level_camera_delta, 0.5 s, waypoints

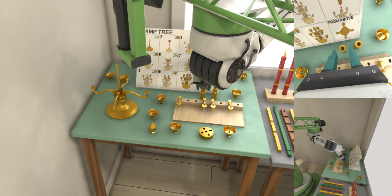R 234 684 1017, 12 84 53, 98 0 -21, 37. Base. Camera 765, -2 59 81, 100 4 0

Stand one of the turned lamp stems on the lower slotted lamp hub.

R504536522499500500500 B500500500
